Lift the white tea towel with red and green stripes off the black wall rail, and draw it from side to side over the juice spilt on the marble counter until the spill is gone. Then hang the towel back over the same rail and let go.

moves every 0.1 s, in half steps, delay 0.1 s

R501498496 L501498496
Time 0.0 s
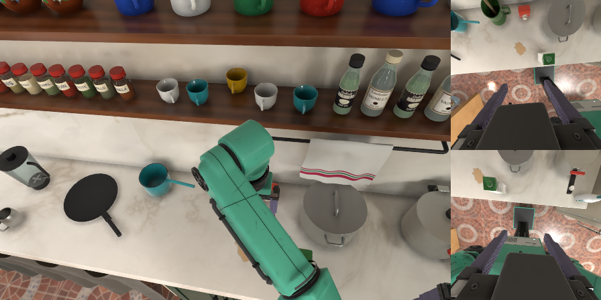C552 R580646268500600500598500481080e633622232 L500646316500600500598500481080e524622256

L491498504503502507500
L473496515507502516500
L451494532511504527500
L432490547515506537500
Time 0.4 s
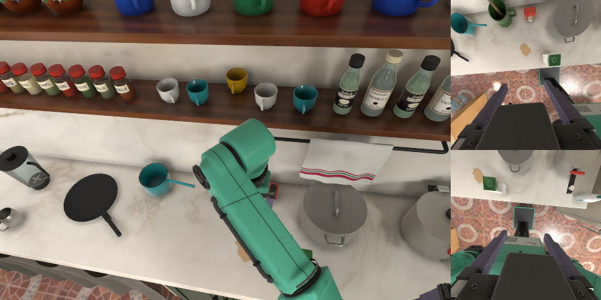C552 R580646268500600500598500481080e632622232 L496645319492600504598509480080e525622256

R500500498 L418484556518508546500
L411478561517510552500e499510518
L409472563517512554500e496512520
L409468563514512555500e502516523
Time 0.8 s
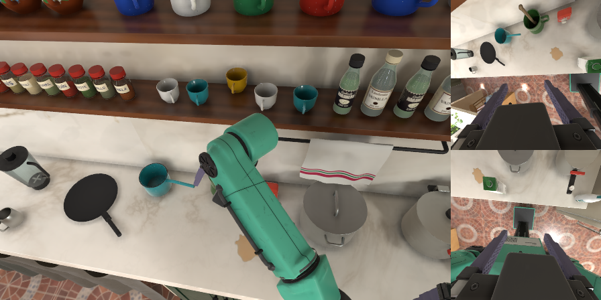C552 R580646268500600500598500481080e632622232 L476641334456588518585548477080e523625262

L412464559510510557500e504518525
L418460556508508558500e505518527
L423458553507508560500e507522526
L430456550505508560500e505524527
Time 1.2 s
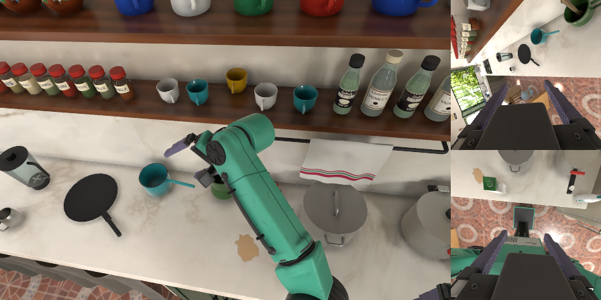C552 R580646268500600500598500481080e633621232 L459635346428565526560576476080e523628266

L437454545501508559500e507524530
L439452542499506559500
L446452537499506559500
L453452532497506558500
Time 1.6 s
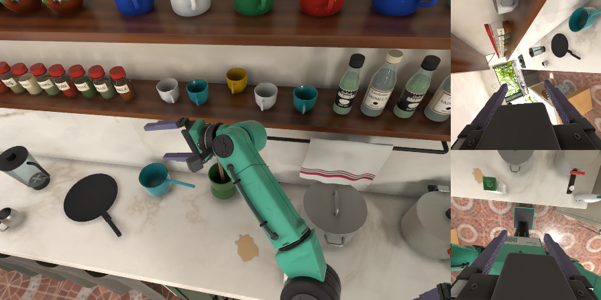C552 R580646268500600500598500481080e632622232 L445625356409529530521594474080e524633273

L462452528493506558500
L471454523491506557500
L478454518489504557500
L485454516488504557500
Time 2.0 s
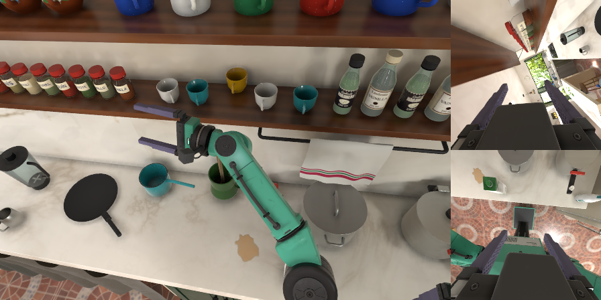C552 R580646268500600500598500481080e632622232 L437616363406491534480593468080e525640278

L494456511486504556500
L503456507484504556500
L514456503480502555500
L523458498478500555500
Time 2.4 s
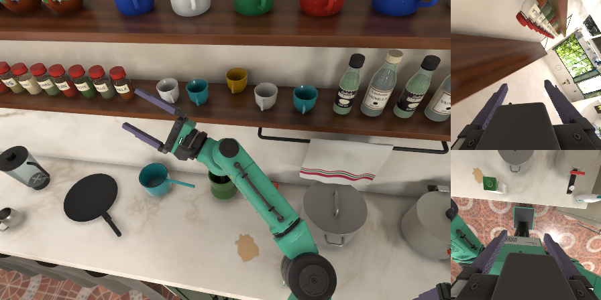C552 R580646268500600500598500481080e632622232 L436606366418458539444572459080e526649284

L534458494478498553500
L544458492476496553500
L553460489476492551500
L561462487476490551500
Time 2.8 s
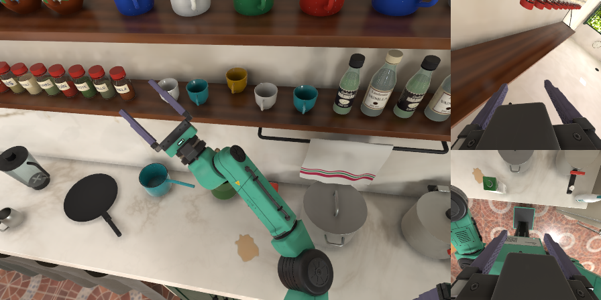C552 R580646268500600500598500481080e632622232 L445597366441436549422532446080e527667290

L570466484478488553500
L581470482480486553500
L589474482480486551500
L595478481482486552500e458572494
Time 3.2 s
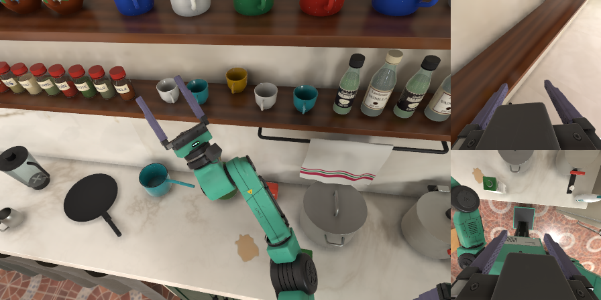C552 R580646268500600500598500481080e632622232 L459591363460427555422496437080e524680292

L601482480484486554500e447564490
L608488479484488556500e436560484
L612496478484488554500e430548481
L616504479484488554500
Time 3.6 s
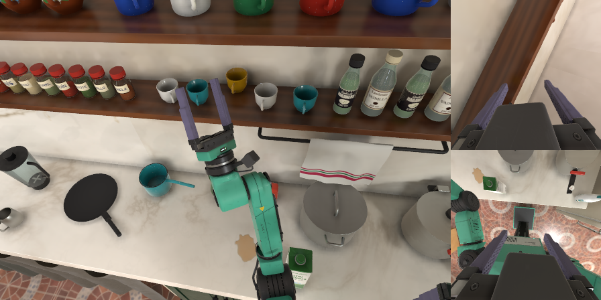C552 R580646268500600500598500481080e632622232 L481589359484423562438459433080e514695289

L618512479484488554500
L622522480484488556500
L623532482484490556500
L621542484484490554500e426492470
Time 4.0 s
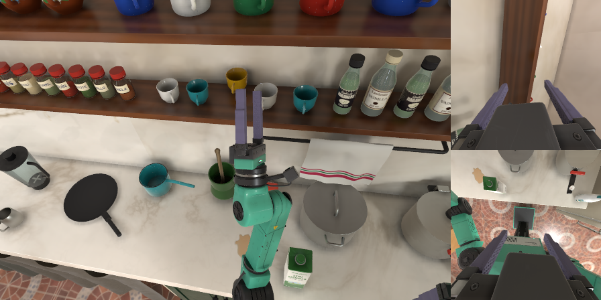C552 R580646268500600500598500481080e632622232 L510594355510431572472429436080e495702283

L617552483484490554500
L611564484482492554500
L605574485482492554500
L598580488484492556500
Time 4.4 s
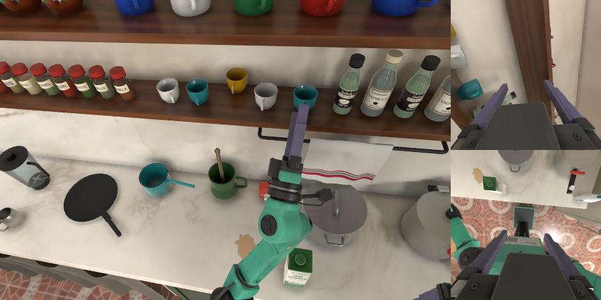C552 R580646268500600500598500481080e632622232 L531607353526446580503418443080e485699279

L593586491484492556500e464466485
L587590492482494554500
L576592498482494554500
L569592502484494556500
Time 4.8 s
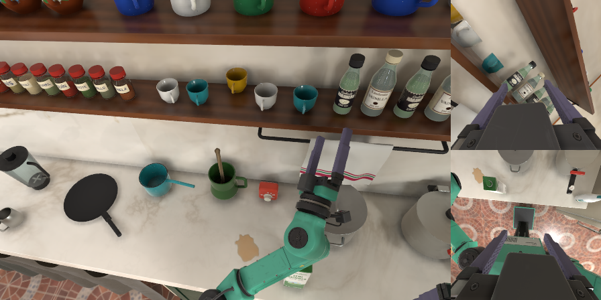C552 R580646268500600500598500481080e632622232 L551626352538470587541421455080e479694276

L561592509484494556500
L556588514484492554500
L549582519484492554500e526476525
L543578522484494554500
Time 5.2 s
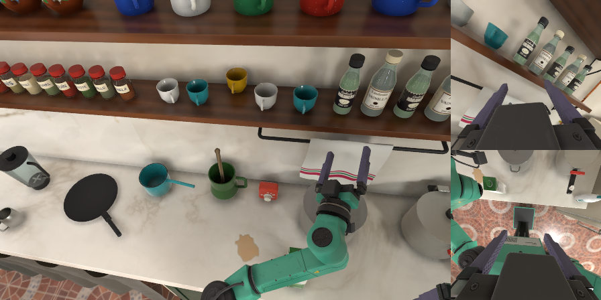C552 R580646268500600500598500481080e632622232 L564647355540497592573440466080e481690279

L534572523484492554500
L530566524486492554500
L526556523488492553500
L520548522489492549500
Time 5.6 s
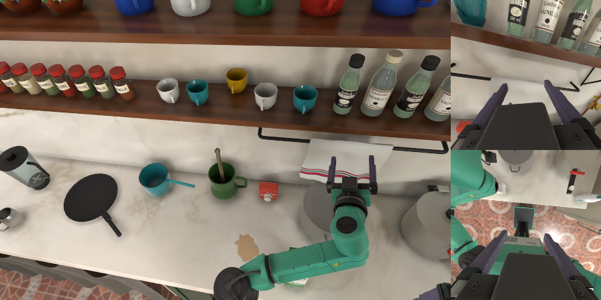C552 R580646268500600500598500481080e632622232 L571663361530521593593473476080e489685285

L515536517490494541500
L508522512492496531500
L503510505495496517500
L500502500499498506500e508490503
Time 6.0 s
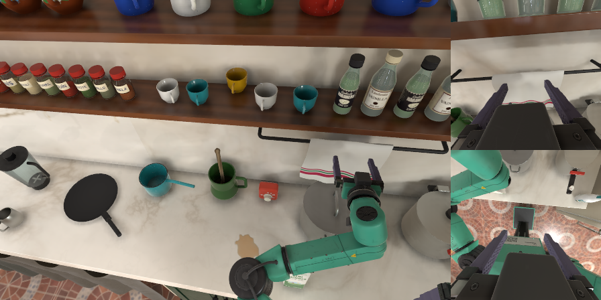C552 R581646268500600500598500481080e632622232 L574670365518534592598499481080e498681289

hold
hold
hold
hold
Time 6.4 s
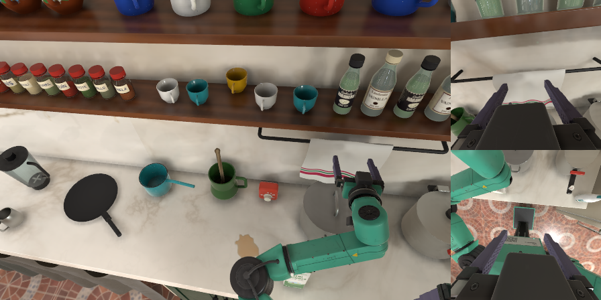C552 R580646268500600500598500481080e632622232 L574670365517534592598500481080e499679289

hold
L503498496
hold
hold
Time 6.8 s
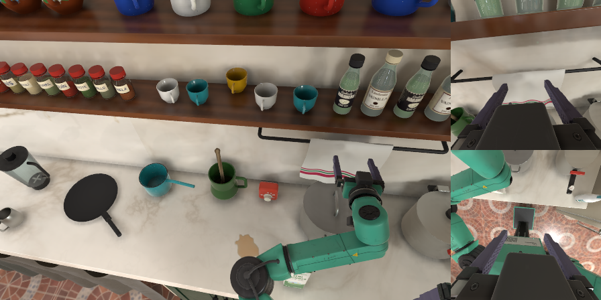C552 R581646268500600500598500481080e632622232 L574670365517534592598500481080e499679289

L499500496
L502516498
L505536505
L506558511
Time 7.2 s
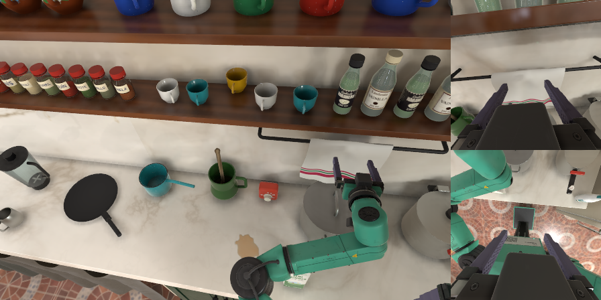C552 R580646268500600500598500481080e632622232 L574673365518534592598500481080e499680289

L510578514
L511582520e503534496
L509580526502500500500e505528497
L508576532
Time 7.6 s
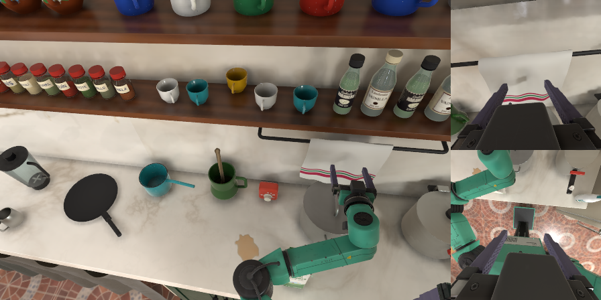C552 R580646268500600500598500481080e632622232 L576690370517534592598500482080e500687289

L509568538504500499500
L510558545
L511550551504502499500
L510532557
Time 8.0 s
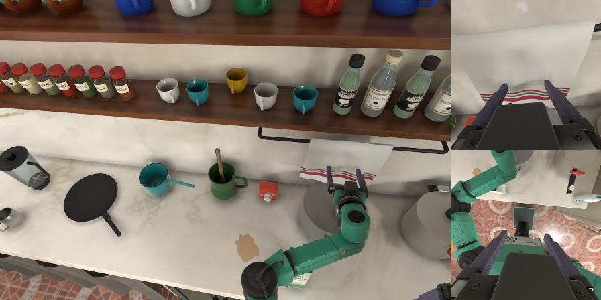C552 R580646268500600500598500481080e632622232 L579705380517532593598500482080e504693288

L510516559
L510506557e549492509
L509500550e549486509
L508494536
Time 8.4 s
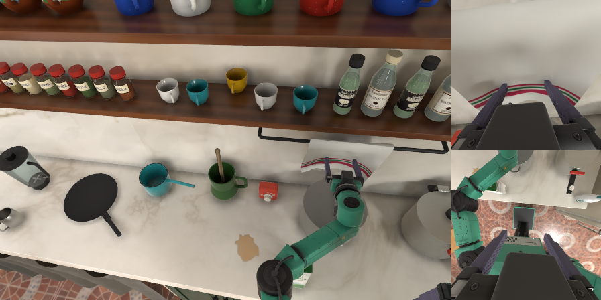C552 R580646268500600500598500481080e632622232 L581709393518531593598500481080e513694290

L504494521
L501494514
L501496514
L501498514
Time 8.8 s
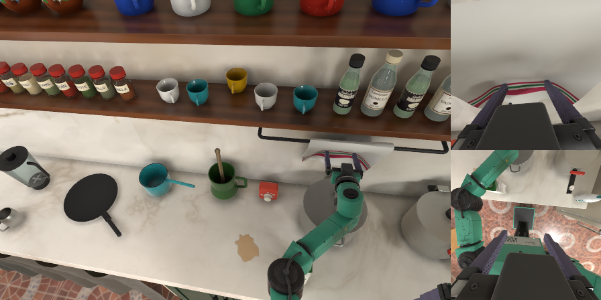C552 R581646268500600500598500481080e633621232 L582709399518531593598500481080e519693290

L504498513
L503498507
hold
hold
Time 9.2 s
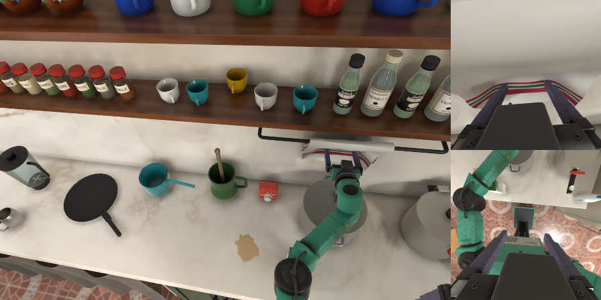C552 R581646268500600500598500481080e632621232 L583709401518531593598500481080e523692290

hold
L498500500500500500493
L500500502
L501500504
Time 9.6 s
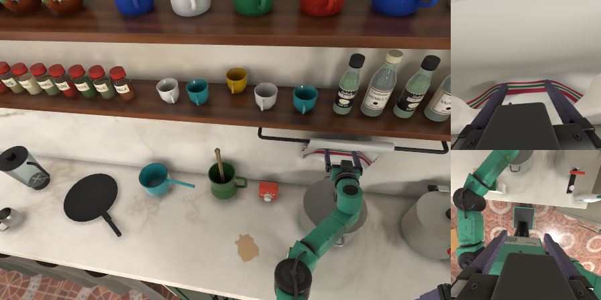C552 R580646268500600500598500481080e633621232 L583709402518531594598500481074e524692290

L501500504500500500493
hold
L499500504498500500493
hold
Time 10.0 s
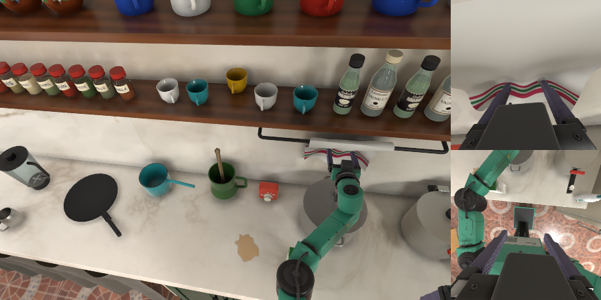C552 R580646267500600500598500481080e632622232 L583708402518531593598500481060e525692290

L497502504500500500493
hold
L497502506500498500493
hold
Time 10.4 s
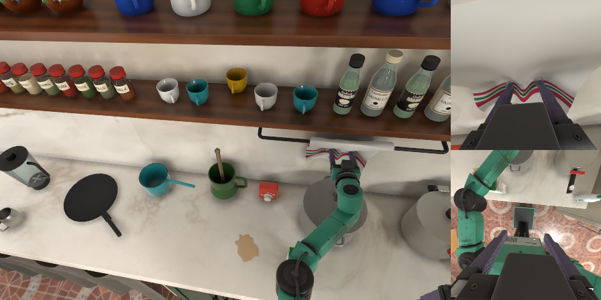C552 R581646268500600500598500481080e632622232 L583708402518531594598500481046e525692290

L499502504500500500493
hold
L499502504498500500493
hold
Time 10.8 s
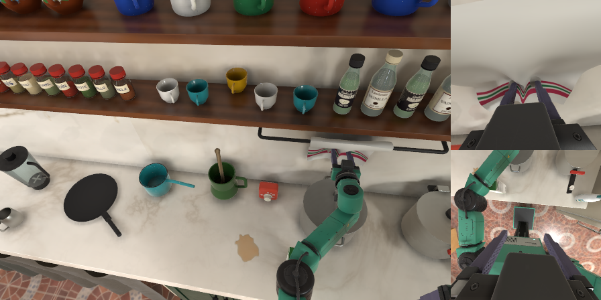C552 R580646267500600500598500481080e632622232 L583708402518530594598500481033e525692290

L499502504500500500493
hold
L499502504498500500493
hold
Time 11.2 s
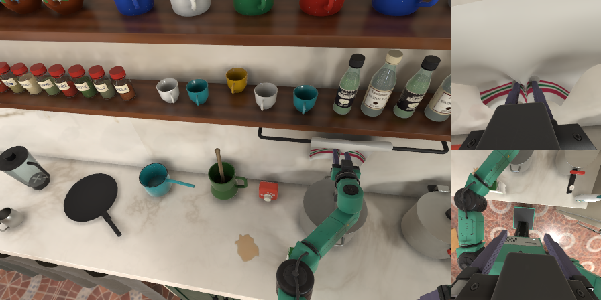C552 R580646268500600500598500481080e632622232 L583708402517530594598500482019e525692290

L502502502500500500493
hold
L501502504500500500495
hold
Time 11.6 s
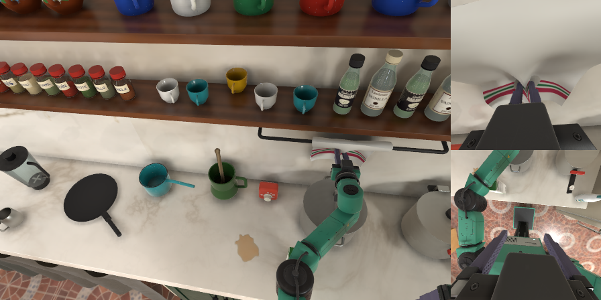C552 R580646268500600500598500481080e632622232 L583708402517530594598500482010e525692290

L501502504498500500497
hold
hold
hold
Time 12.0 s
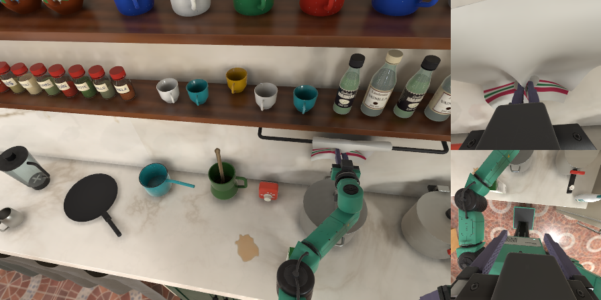C552 R580646267500600500598500481080e632622232 L583708402517531594598500482008e525692290

L501502504500502500497
hold
hold
hold
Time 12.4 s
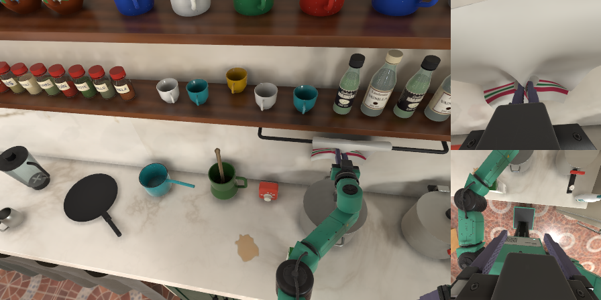C552 R580646267500600500598500481080e632622232 L583708402518530594598500481008e525692290

L502504502500500500540
L500504500
L500502498498500500540
L499498494498500500540
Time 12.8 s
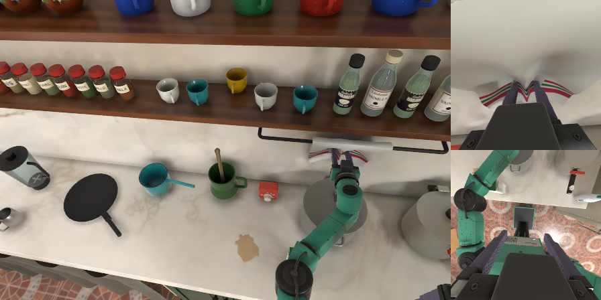C552 R581646268500600500598500481080e632622232 L583709402518530594598500481046e524692290

L498498491500500500533
L496494477
L492490458
L487484437e441502499
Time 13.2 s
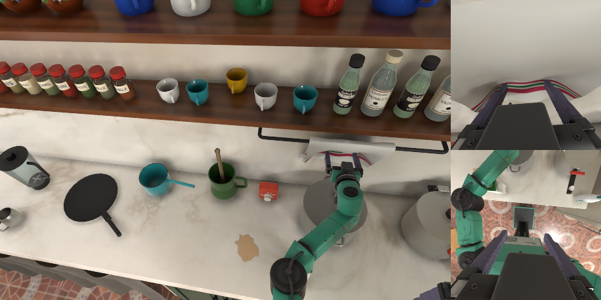C552 R581646268500600500598500481080e633621232 L582708397518531593598500481080e518693290

L484478422502500500500e432502494
L483472416e439502491
L486460422504498499500e451496491
L492440444506498499500
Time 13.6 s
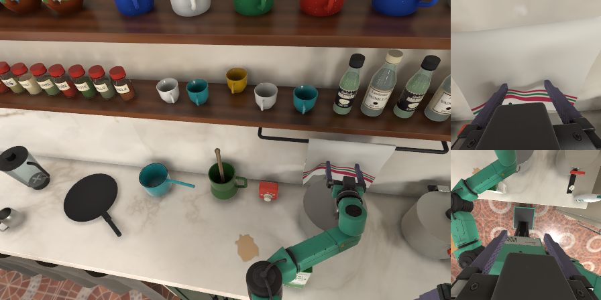C552 R580646268500600500598500481080e633621232 L579704382518530594598500481080e506694289

L496420465506500499500
L499410484506500499500
L501406496506500499500
L502412509506500499500e516464511
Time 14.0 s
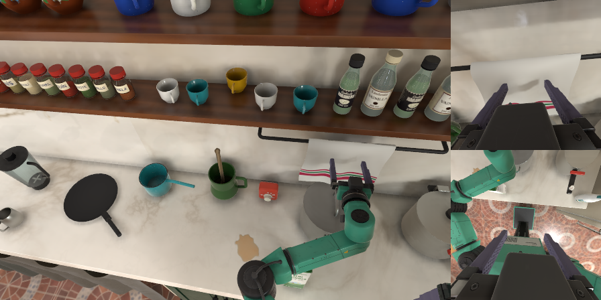C552 R580646268500600500598500481080e633621232 L578686376518525595598500481080e502690289

L504424523506500499500e519462510
L508452542506500499500
L510482557
L511502563
